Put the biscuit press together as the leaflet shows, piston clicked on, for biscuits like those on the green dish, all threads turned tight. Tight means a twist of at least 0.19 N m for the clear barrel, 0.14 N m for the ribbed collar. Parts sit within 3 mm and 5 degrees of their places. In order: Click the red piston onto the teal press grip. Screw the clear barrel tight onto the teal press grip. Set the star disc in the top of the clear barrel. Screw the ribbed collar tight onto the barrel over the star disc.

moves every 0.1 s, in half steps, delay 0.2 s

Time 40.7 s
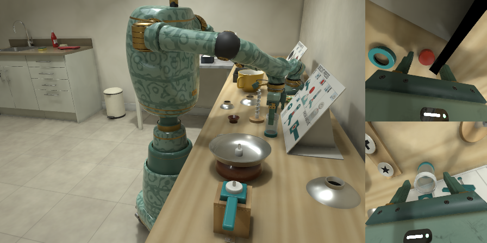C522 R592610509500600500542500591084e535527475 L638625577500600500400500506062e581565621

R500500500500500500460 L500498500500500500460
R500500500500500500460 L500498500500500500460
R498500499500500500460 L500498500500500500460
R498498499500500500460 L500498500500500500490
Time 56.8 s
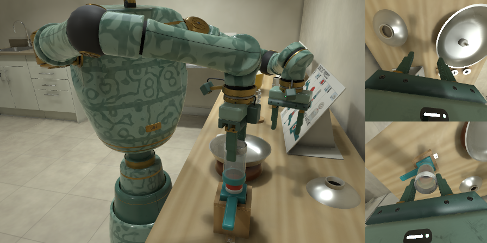C522 R528577383500600500549500587050e457507381 L576587434500600500418500557060e582549504

R499520502
R499516502
R499510502
hold
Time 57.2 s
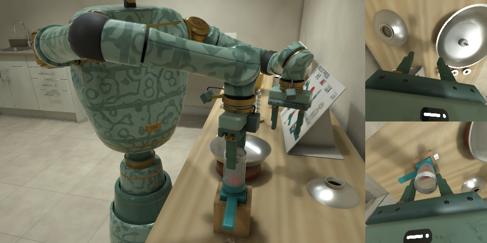C522 R528581383500600500550500587050e458509380 L576587434500600500418500557060e582549504

hold
R499506502499524502500
R499506502500552500500
R499506502498578499500
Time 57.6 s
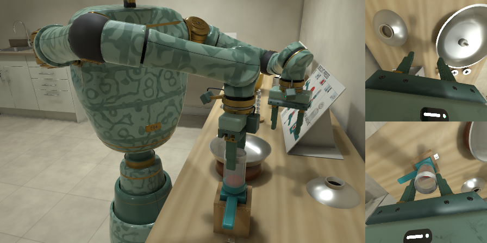C522 R528581383500600500551500586050e458510380 L576587434500600500418500557060e582549504

R499506502498598499500
R499506502498606499500
R499506502500606500500
R499506502500606500500
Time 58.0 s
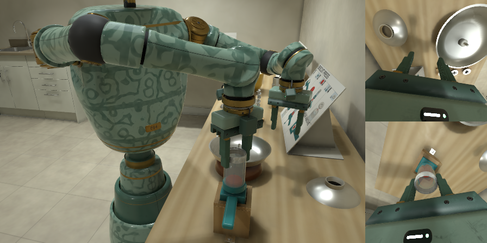C522 R528581383500600500595500531050e458510380 L576587434500600500418500557060e582549504

R499506502498606499500
R499506502498608499500
R499506502500608500500
R499506502500608500500
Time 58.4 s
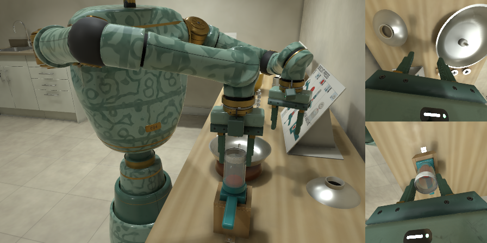C522 R528581383500600500593500464050e458511380 L576587434500600500418500557060e582549504

R499506502498606499500
R499506502498608499500
R499506502500606500500e499518497
R500506500500606500500
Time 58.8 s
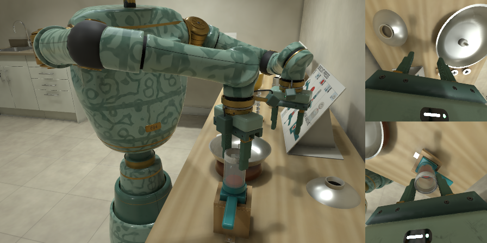C522 R528581383500600500530500405050e457513379 L576587434500600500418500557060e582549504

R499506502498606499500
R499506502498608499500
R499506502498608499500
R500506500500608500500
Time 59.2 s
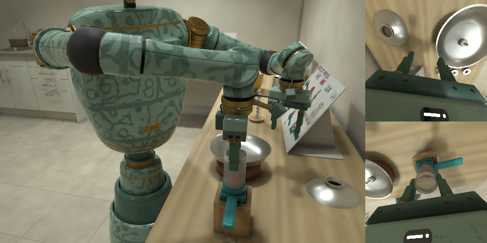C522 R528581383500600500455500411050e457516379 L576587434500600500418500557060e583549504

R500506500500608500500
R501506503498608499500
R501506503497608501500
R499506502498608499500
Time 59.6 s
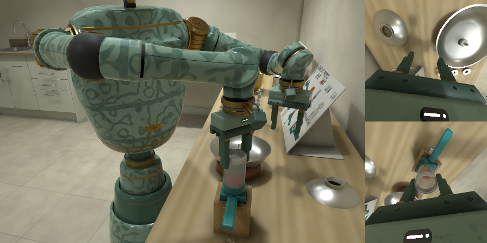C522 R528582383501600500405501470050e456518378 L576587434500600500418500557060e583549504

R499506502500608500500
R499506502500608500500
R499506502498608499500e500526500
R499506502500608500500
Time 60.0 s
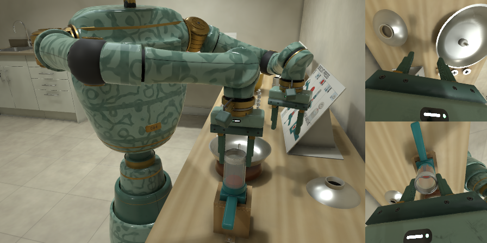C522 R528582383500600500412500547050e456520378 L576587434500600500418500557060e583549504

R499506502500608500500
R498506504500606500500
R500506504500604500500
R500506504500590500500
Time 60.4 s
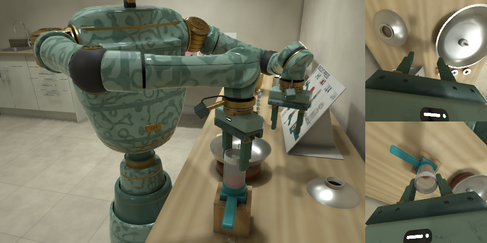C522 R528582383500600500471500596050e456525378 L576587434500600500418500557060e583549504

R498506504500568500500
R498506504501540498500
hold
hold
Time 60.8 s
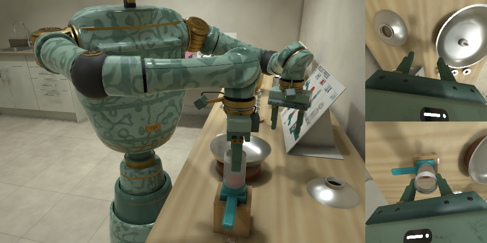C522 R528582383500600499521500598050e456527378 L576587434500600500418500557060e583549504

hold
R500506504500500500514
hold
hold
hold
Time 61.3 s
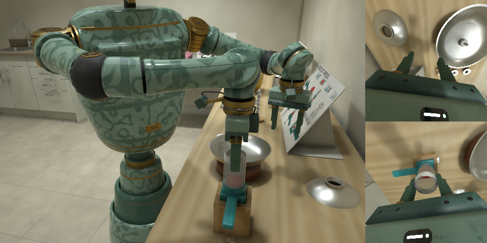C522 R528582383500600500521500598064e456527379 L576587434500600500418500557060e583549504

R498498499500486500500
R498498499502462501500
R500498500502436501500
R500498500500416500500
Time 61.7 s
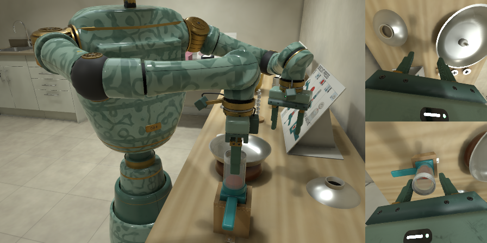C522 R528583383500600500514500599064e456527378 L576587434500600500418500557060e583549504

R497498501499402502500
R497500501501400503500
R499500502502398501500
R500500500502398501500
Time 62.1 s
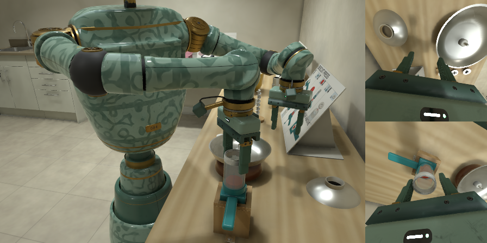C522 R528583383500600500461500592064e456524378 L576587434500600500418500557060e583549504

R498498499500400500500
R498498499500398500500
R498498499499398502500
R500498500501398503500
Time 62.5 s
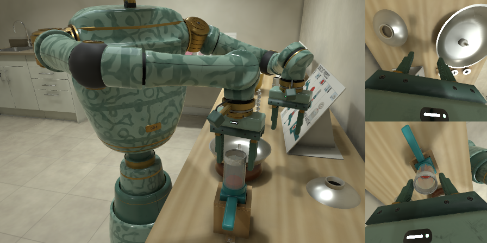C522 R528583383500600500405500531064e456520378 L576587434500600500418500557060e583549504

R499500502502398501500
R498498499502400501500
R498498499500398500500
R500498500499398502500
